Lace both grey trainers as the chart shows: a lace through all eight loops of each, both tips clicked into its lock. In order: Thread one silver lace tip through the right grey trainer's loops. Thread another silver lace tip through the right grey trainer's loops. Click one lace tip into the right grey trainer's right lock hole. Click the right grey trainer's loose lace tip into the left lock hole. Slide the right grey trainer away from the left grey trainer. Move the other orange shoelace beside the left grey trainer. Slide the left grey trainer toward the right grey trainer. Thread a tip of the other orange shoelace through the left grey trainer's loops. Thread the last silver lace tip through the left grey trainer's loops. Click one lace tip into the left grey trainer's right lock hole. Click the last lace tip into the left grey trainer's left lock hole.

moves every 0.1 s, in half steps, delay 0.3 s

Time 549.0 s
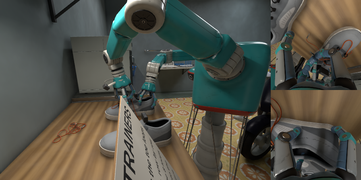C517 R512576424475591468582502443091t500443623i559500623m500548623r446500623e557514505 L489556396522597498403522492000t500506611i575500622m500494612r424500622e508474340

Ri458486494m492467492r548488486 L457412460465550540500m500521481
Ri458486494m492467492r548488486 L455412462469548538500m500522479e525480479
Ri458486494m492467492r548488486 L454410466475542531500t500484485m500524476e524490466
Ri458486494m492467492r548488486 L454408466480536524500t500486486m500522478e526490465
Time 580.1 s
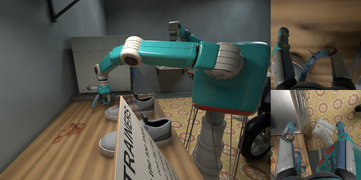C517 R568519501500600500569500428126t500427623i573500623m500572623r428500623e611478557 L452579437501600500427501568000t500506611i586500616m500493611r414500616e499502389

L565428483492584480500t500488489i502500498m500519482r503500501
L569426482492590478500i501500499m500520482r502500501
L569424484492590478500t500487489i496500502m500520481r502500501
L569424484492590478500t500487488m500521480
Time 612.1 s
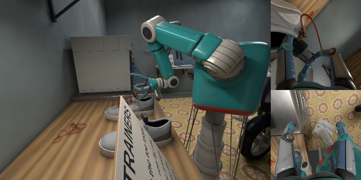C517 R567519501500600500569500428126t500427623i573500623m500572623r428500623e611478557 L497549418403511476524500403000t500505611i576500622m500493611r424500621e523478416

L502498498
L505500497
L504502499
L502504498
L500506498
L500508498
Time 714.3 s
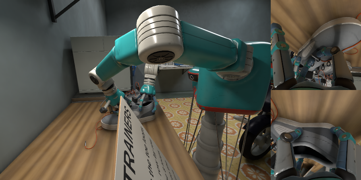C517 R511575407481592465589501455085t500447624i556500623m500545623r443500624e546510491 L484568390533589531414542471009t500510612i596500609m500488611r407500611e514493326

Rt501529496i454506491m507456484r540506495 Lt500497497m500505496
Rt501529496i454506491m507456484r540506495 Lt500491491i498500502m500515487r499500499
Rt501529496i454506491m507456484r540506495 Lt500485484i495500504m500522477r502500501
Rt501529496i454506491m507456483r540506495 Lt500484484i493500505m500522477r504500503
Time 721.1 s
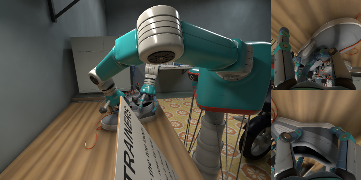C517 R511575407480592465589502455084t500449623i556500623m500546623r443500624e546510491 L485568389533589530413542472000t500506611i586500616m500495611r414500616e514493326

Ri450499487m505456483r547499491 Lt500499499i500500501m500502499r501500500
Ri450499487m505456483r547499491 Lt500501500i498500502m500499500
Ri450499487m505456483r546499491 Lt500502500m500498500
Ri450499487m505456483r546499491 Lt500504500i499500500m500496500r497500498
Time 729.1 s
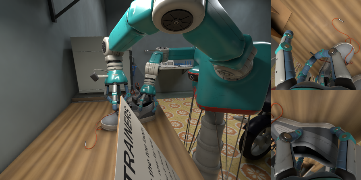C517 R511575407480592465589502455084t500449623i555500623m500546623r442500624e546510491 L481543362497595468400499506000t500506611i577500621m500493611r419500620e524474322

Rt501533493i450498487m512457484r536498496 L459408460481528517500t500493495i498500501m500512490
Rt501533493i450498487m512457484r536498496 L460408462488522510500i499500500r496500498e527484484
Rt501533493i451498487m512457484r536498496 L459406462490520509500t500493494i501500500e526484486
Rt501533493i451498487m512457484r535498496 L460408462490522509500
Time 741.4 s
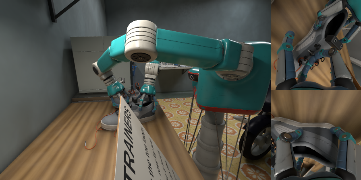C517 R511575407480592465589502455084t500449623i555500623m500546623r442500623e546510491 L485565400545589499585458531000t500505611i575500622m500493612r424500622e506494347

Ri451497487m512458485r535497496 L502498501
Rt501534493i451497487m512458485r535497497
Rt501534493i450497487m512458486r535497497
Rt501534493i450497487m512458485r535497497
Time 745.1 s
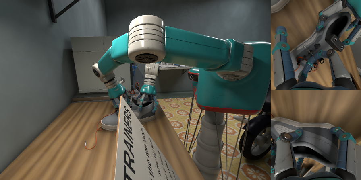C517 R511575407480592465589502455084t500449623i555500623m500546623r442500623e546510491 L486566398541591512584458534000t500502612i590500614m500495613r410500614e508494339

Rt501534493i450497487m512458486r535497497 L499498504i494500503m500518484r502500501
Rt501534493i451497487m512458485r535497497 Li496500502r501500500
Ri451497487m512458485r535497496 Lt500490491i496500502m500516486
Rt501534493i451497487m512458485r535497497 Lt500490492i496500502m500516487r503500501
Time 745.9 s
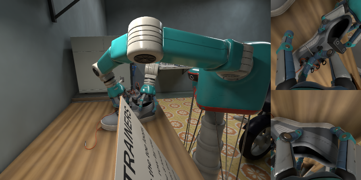C517 R511575407480592465589502455084t500449623i555500623m500546623r442500623e546510491 L485566400541591512584458534000t500502612i576500622m500495613r418500619e507495341

Rt501534493i451497487m512458486r535497497 Lr502500501
Rt501534493i451497487m512458486r535497497 Lt500491492i501500499m500515487r501500500
Rt501534493i451497487m512458486r535497497 L503498499498498499500t500498495i508500496m500508492r493500496
Rt501534493i451497487m512458486r535497497 L501494496498496499500t500506498i514500492m500497496r484500490
Ri451497487m512458485r535497496 L498484495504496501500t500510500i514500491m500492499
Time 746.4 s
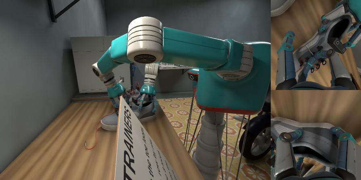C517 R511575407480592465589502455084t500449623i555500623m500546623r442500623e546510491 L485566400541591512584458534000t500502612i575500622m500495613r423500621e507495341

Rt501534493i451497487m512458485r535497497 L491480501t500510501i511500492m500491500r489500492
Rt501534493i451497487m512458486r535497497 L486488521491500497500t500507500i509500493m500493500r493500495
Rt501534493i451497488m512458486r535497497 L488502534477502492500t500502500i507500495m500497500
Rt501534492i451497487m512458485r535497496 L499514525477500492500i504500497r497500498
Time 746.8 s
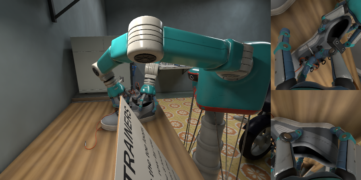C517 R511575407480592465589502455084t500449623i555500623m500546623r442500623e546510491 L485565400540591513583458536003t500508611i586500616m500492610r412500614e508494340

Rt501534493i450497486m512458486r535497497 L509516505487500495500t500499500m500501500
Rt501534493i450497486m512458486r535497497 L508510496494500498500
Rt501534493i451497488m512458486r535497497 Lm500501501
Ri451497487m512458485r535497496
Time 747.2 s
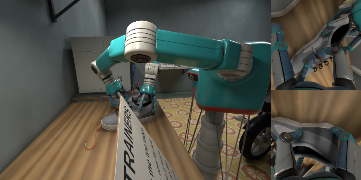C517 R511575407480592465589502455084t500449623i555500623m500546623r442500623e546510491 L483565405544590504582458540015t500514611i596500609m500486611r404500609e505496350

Rt501534493i451497487m512458485r535497497 Lm500500501
Ri451497487m512458485r535497496
Rt501534493i451497488m512458486r535497497
Rt501534493i452497488m512458486r535497497
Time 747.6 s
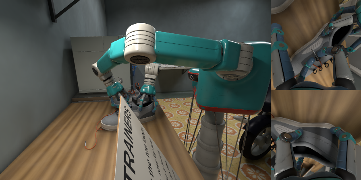C517 R511575407480592465589502455084t500449623i555500623m500546623r442500623e546510491 L484566404545589501581459541013t500513611i596500609m500487611r404500609e505496352

Rt501534492i452497487m512458485r535497496 L503498497
Rt501534492i451497487m512458485r535497496 L504498495t500495500m500505500
Rt501534493i452497488m512458486r535497497
Rt501534493i452497488m512458486r535497497 Lt500495500m500505500
Rt501534493i452497488m512458486r535497497 Lt500495500m500506499
Ri452497487m512458485r535497496 Lt500495500m500506499
Ri452497487m512458485r535497496 Lt500501500m500506499
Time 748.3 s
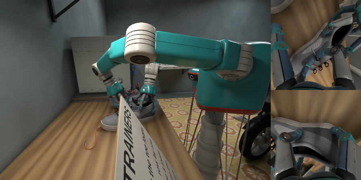C517 R511575406481592465590502456084t500449623i555500623m500546623r442500623e546510491 L484566404545589501581459541007t500510611i596500609m500489612r404500609e505496351

Rt501534493i452497488m512458486r535497497 Lt500497497i499500501m500507495
Rt501534493i452497488m512458486r535497497 L503498499t500496496i497500502m500507494r502500502
Rt501534493i452497488m512458486r535497497 Lt500494497i496500503
Ri452497487m512458485r535497496 Li496500503m500508495r503500502
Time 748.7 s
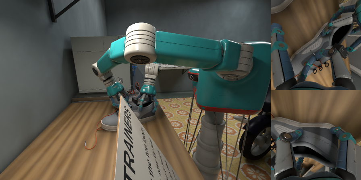C517 R511575406480592465590502456084t500449623i555500623m500546623r442500623e546510491 L484566404545589501581459541001t500506612i596500609m500492613r404500609e505496351

Ri452497487m512458485r535497496 Lt500494496m500509494r502500502
Rt501534493i452497488m512458486r535497497 L502498501i497500502m500510493r502500501
Rt501534493i452497488m512458486r535497497 L499500508t500494495i497500502m500511492r503500503
Rt501534493i452497488m512458486r535497497 L498500512t500493495i497500502m500512491
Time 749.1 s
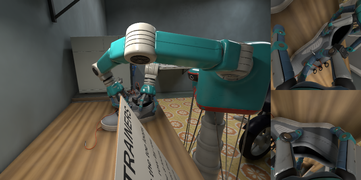C517 R511575406480592465590502456084t500449623i555500623m500546623r442500623e546510491 L484566404545589501581458541000t500506611i592500611m500492612r406500611e505496351

Rt501534493i451497487m512458486r535497497 L497500508t500492494i498500502m500513490r505500503
Rt501534493i450497487m512458486r535497497 Lt500495496i499500501m500508494r502500501
Rt501534493i451497487m512458486r535497497 L500498500t500499499i501500499m500501499r498500499
Rt501534493i452497488m512458486r535497497 Lt500501500m500499500
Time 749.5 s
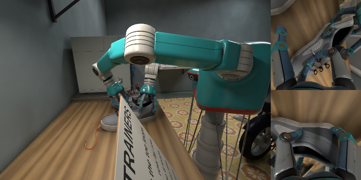C517 R511575407480592465590502456084t500449623i555500623m500546623r442500623e546510491 L484567405545589501581458541000t500506611i589500614m500492612r409500613e505497353

Rt501534493i452497488m512458486r535497497 Lt500503500m500497500
Rt501534493i451497487m512458486r535497497 Lt500505500m500496500
Rt501534493i451497487m512458486r535497497 Lt500506500i503500498m500495500r498500498
Rt501534493i451497487m512458485r535497497 Li504500497r497500497
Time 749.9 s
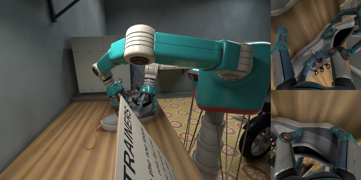C517 R511575407480592465590502456084t500449623i555500623m500546623r442500623e546510491 L484567406545589501581458541001t500506612i589500614m500492612r409500613e505497353

Rt501534493i451497487m512458485r535497497 Li505500496m500498499r496500497
Ri451497487m512458485r535497496
Rt501534493i452497488m512458486r535497497 Lr498500498
Rt501534493i452497488m512458486r535497497 L501496496r499500499
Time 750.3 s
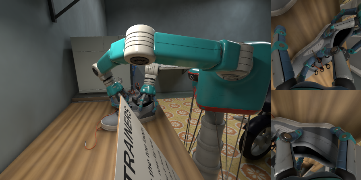C517 R511575407480592465590502456084t500449623i555500623m500546623r442500623e546510491 L484567406545589501581458541011t500512612i591500612m500488612r408500612e505497353

Rt501534493i451497487m512458485r535497497 L506496489
Rt501534493i451497487m512458486r535497497 L507496488t500495500i502500499m500505500e503490491
Rt501534493i451497487m512458486r535497497 L503496491
Rt501534493i452497488m512458486r535497497 Lt500495500m500505500
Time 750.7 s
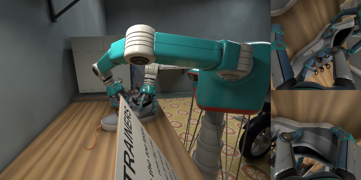C517 R511575407480592465590502456084t500449623i555500623m500546623r442500623e546510491 L484567406545589501581458541013t500513611i595500609m500487611r405500609e505497353

Rt501534493i452497488m512458486r535497497 Lt500495499m500506499
Rt501534493i452497488m512458486r535497497 Lt500495500m500506499
Rt501534493i452497488m512458486r535497497 Lt500496500m500506499
Rt501534493i452497488m512458486r535497497 Lt500497497i499500501m500507495r501500501
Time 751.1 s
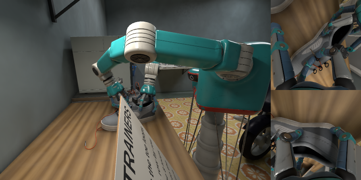C517 R511575407481592465590502456084t500449623i555500623m500546623r442500623e546510491 L484566404545589501581458541005t500508612i597500608m500490612r404500609e505495351

Ri452497487m512458485r535497496 Lt500491492i497500503m500516487r504500504
Ri452497487m512458485r535497496 Lt500485486i495500504m500523477r505500504
Rt501534493i452497488m512458486r535497497 Lt500484485i493500505m500525474r505500504
Rt501534493i452497488m512458486r535497497 Li495500504r505500504
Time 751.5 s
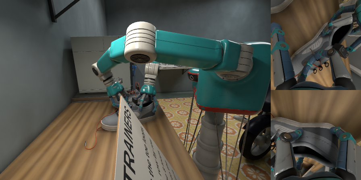C517 R511575406481592465590502456084t500449623i555500623m500546623r442500623e546510491 L484566404545589501581458541000t500503610i596500609m500493612r404500609e505496351

Rt501534493i452497488m512458486r535497497 Li495500504r505500504
Rt501534493i452497488m512458486r535497497 Li494500504r506500504
Rt501534493i452497488m512458486r535497497 Lr506500504
Ri452497487m512458485r535497496 Li495500503
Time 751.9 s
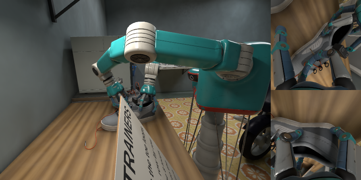C517 R511575406481592465590502456084t500449623i555500623m500546623r442500623e546510491 L484566404545589501581458541000t500502610i590500614m500495611r410500614e505496351

Rt501534493i452497488m512458486r535497497 Li494500503r505500503
Rt501534493i452497488m512458486r535497497 Li494500503
Rt501534493i452497488m512458486r535497497
Rt501534493i452497488m512458486r535497497 Li495500502r502500501
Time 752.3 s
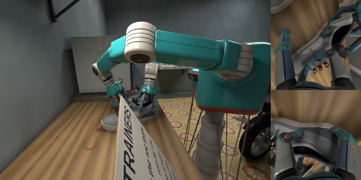C517 R511575406481592465590502456084t500449623i555500623m500546623r442500623e546510491 L484566404545589501581458541000t500502610i584500618m500495611r416500618e505496351

Rt501534493i452497488m512458486r535497497 Lr502500501
Rt501534493i452497488m512458486r535497497
Rt501534493i452497488m512458486r535497497 Lr502500501
Rt501534493i452497488m512458486r535497497
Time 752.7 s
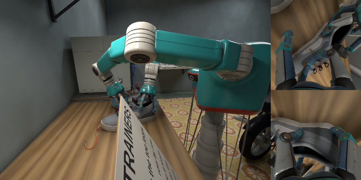C517 R511575406481592465590502456084t500449623i555500623m500546623r442500623e546510491 L484566404545589501581458541000t500502610i577500621m500495611r420500620e505496351

Rt501534493i452497488m512458486r535497497
Rt501534493i452497488m512458486r535497497
Rt501534493i452497488m512458486r535497497 Li501500500m500524476
Rt501534493i452497488m512458486r535497497 Lt500493491i507500497m500516485r494500497
Rt501534493i452497488m512458486r535497497 Lt500504498i515500491m500502496r489500493
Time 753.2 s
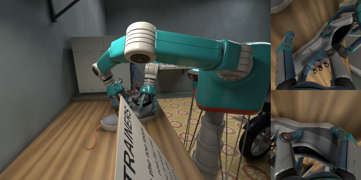C517 R511575406481592465590502456084t500449623i555500623m500546623r442500623e546510491 L484566404545589501581458541000t500502610i576500622m500495611r422500621e505496351

Rt501534493i452497488m512458486r535497497 Lt500511501i515500490m500493500r484500489
Rt501534493i452497487m512458485r535497497 Lm500491501
Rt501534493i452497487m512458485r535497497 Li507500495m500490502
Rt501534493i452497488m512458486r535497497 Lm500492503r497500497
Rt501534493i452497488m512458486r535497497 Li503500498m500494502r498500498
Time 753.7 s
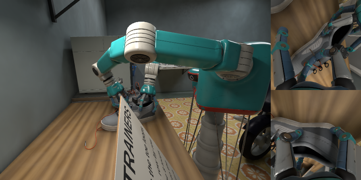C517 R511575406481592465590502456084t500449623i555500623m500546623r442500623e546510491 L484566404545589501581458541003t500509610i589500614m500492609r409500613e505496351

Rt501534493i452497488m512458486r535497497 L500498500i503500498
Rt501534493i452497488m512458486r535497497 L499496504498500499500m500496502r497500497
Rt501534493i452497487m512458485r535497497 L495494507494502500500m500497502
Rt501534493i451497487m512458485r535497497 L493492512483504500500m500500501
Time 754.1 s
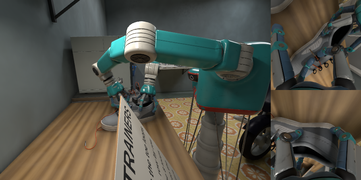C517 R511575406481592465590502456084t500449623i555500623m500546623r442500623e546510491 L484566404545589501581458541015t500513611i595500609m500485611r406500611e505495352

Rt501534493i451497487m512458485r535497497 L493492514468506501500m500503499
Rt501534493i452497488m512458486r535497497 L495494515453510500500m500504499
Rt501534493i452497487m512458485r535497497 L494498511445510499500
Rt501534493i451497487m512458485r535497497 L495500509442510500500
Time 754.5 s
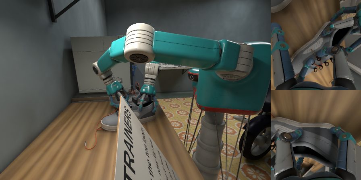C517 R511575406480592465590502456084t500449623i555500623m500546623r442500623e546510491 L483566406545589492582462543017t500513611i597500608m500483612r406500610e505496356

Rt501534493i451497487m512458486r535497497 L497500508449510501500
Rt501534493i452497487m512458485r535497497 L500498506461508501500
Rt501534493i451497487m512458485r535497497 L501498503477506500500
Rt501534493i451497487m512458485r535497497
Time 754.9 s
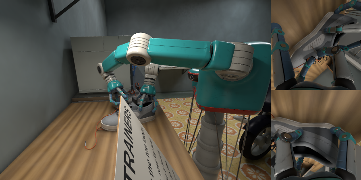C517 R511575407481592465590502456084t500449623i555500623m500546623r442500623e546510491 L482565407544578455585480548013t500513611i597500608m500486611r406500610e505500378

Rt501534493i452497487m512458485r535497497
Rt501534493i452497487m512458485r535497497
Rt501534493i452497488m512458486r535497497
Rt501534493i451497487m512458485r535497497
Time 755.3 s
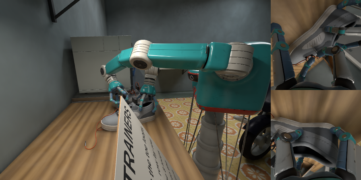C517 R511575407481592465590502456084t500449623i555500623m500546623r442500623e546510491 L482565407542571443587487548013t500513611i597500608m500487611r406500610e508505389

Rt501534493i451497487m512458485r535497497
Rt501534493i452497487m512458485r535497497 L501498498
Rt501534493i452497488m512458486r535497497 L503502497
Rt501534493i451497487m512458485r535497497 L507506492
Rt501534493i451497487m512458485r535497497 L510512489
Rt501534493i451497487m512458485r535497497 L512514485
Rt501534493i452497488m512458486r535497497 L511514487
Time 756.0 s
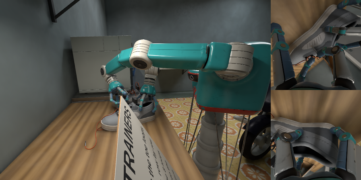C517 R511575407480592465590502456084t500449623i555500623m500546623r442500623e546510491 L482566407542571443587487548013t500513611i597500608m500487611r406500610e508505388

Rt501534493i452497487m512458485r535497497 L509510488
Rt501534493i452497487m512458485r535497497 L507506492
Rt501534493i451497487m512458486r535497497 L504502495
Rt501534493i452497488m512458486r535497497
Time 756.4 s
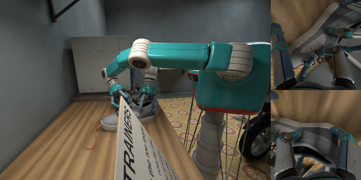C517 R511575407480592465590502456084t500449623i555500623m500546623r442500623e546510491 L484569404542571443587487548013t500513611i597500608m500487611r406500610e507504385

Rt501534493i452497488m512457486r535497497 L503500499
Rt501534493i452497487m512457485r535497497
Rt501534493i452497487m512457485r535497497
Rt501534493i452497487m512457485r535497497
Rt501534493i452497487m512457485r535497497
Rt501534493i452497488m512457486r535497497 Lt500495500m500504501r498500498
Rt501534493i452497488m512457486r535497497
Rt501534493i452497488m512457485r535497497 Lt500495500m500504501
Rt501534493i452497487m512457485r535497497 Lt500495500m500504501
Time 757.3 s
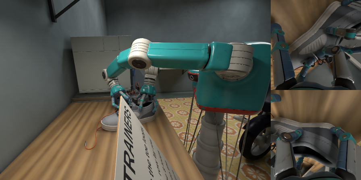C517 R511575406481592465590502456084t500449623i555500623m500546623r442500623e546510491 L485570404542571443587487548012t500513611i597500608m500487611r406500610e506504384

Rt501534493i452497487m512457485r535497497 Lt500495500m500504501
Rt501534493i452497488m512457485r535497497 Lt500496497i499500501m500506496r498500498
Rt501534493i452497488m512457485r535497497 Lt500490490i497500503m500515486r501500500
Rt501534493i452497487m512457485r535497497 Lt500487486i494500505m500520479r503500502
